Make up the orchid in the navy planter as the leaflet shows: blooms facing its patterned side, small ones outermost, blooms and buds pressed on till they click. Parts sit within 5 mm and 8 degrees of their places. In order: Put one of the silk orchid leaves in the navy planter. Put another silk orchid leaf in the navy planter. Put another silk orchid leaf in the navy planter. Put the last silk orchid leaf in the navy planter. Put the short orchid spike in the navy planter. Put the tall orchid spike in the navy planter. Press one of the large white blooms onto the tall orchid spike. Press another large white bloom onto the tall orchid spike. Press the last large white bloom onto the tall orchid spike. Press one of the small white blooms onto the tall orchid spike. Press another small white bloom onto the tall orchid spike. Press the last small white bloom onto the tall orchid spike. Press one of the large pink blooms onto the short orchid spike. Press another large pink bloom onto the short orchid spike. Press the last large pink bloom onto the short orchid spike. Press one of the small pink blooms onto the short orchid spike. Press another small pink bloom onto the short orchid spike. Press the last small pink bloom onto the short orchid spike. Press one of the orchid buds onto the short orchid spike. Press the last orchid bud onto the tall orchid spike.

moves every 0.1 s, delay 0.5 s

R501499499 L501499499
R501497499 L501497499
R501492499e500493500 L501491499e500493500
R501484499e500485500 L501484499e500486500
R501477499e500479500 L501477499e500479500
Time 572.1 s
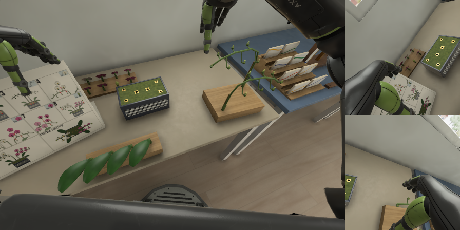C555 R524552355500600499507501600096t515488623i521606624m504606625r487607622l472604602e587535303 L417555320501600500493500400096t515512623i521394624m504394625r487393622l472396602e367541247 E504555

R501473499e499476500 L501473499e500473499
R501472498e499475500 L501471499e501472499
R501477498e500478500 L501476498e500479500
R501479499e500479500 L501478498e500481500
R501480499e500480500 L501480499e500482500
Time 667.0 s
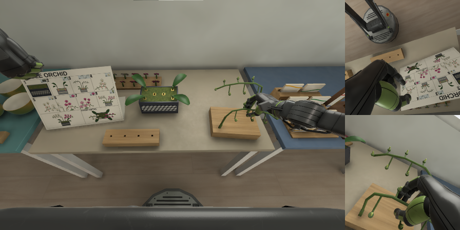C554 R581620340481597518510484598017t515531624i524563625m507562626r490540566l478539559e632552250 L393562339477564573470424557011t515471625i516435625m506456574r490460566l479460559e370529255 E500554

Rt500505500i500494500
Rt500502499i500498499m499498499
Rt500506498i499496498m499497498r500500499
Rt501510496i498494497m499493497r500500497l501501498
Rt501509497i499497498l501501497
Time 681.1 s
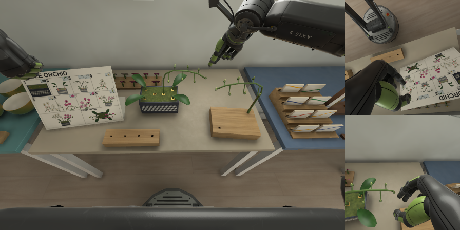C554 R541578367464593503553518583025t515527624i523567625m506567625r490540566l479539560e602531295 L393562339477564573470424557011t515471625i516435625m506456574r490460566l479460559e371529254 E500554

R546485468491514507500
R546486468492513507500
R546487468493510506500
R544489469495507504500
R534492476498504502500
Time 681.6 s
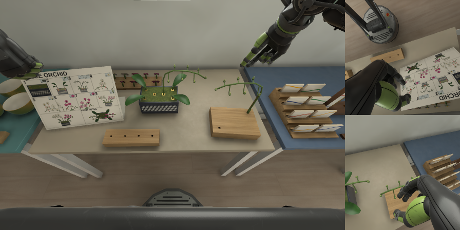C554 R564569351455589499569536563025t515527624i523567625m506567625r490540566l479539560e617530279 L393562339477564573470424557011t515471625i516435625m506456574r490460566l479460559e371529254 E500554

R522496484
R510498492499500500500
R503499497
hold
hold
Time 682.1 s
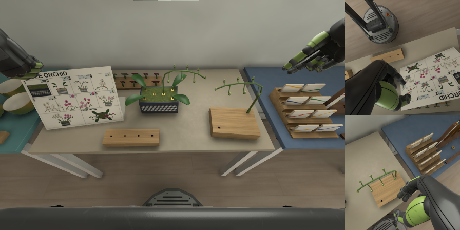C554 R587562335445584499574550545025t515527624i523567625m506567625r490540566l479539560e627535261 L393562339477564573470424557011t515471625i516435625m506456574r490460566l479460559e370529255 E500554

hold
hold
hold
R499499499
hold
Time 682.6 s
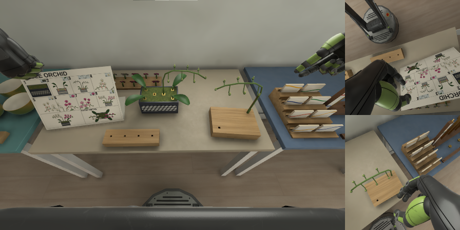C554 R591562332445583498574550544025t515527624i523567625m506567625r490540566l479539560e629537257 L393562339477564573470424557011t515471625i516435625m506456574r490460566l479460559e370529255 E500554

hold
hold
Lt500502500i499498501m500500501
Lt500510501i500488502m499499511
Lt500524502i503475502m498489532
Lt500534499i506467499m498461547
